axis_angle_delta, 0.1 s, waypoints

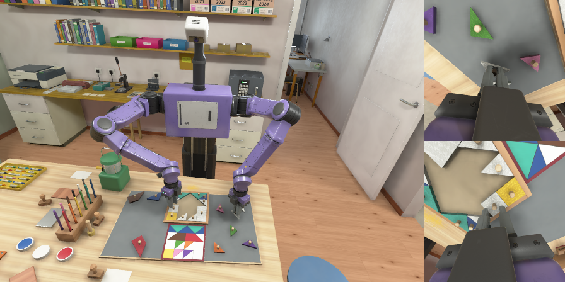R 352 -106 60, 0 0 -100, 87 -50 0, 23. L 385 215 57, 0 -1 -100, -74 -67 0, 10. Base. Camera 1161 67 907, -86 1 -51, -1 100 4

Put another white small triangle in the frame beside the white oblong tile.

right position: -1.6 -2.0 1.2; rotation: -0.13 0.19 0.97 0.6
left position: -0.4 -4.0 1.4; rotation: 0.00 0.00 -1.00 15.0; gripper: 0.7
base: 0.0 0.0 0.0
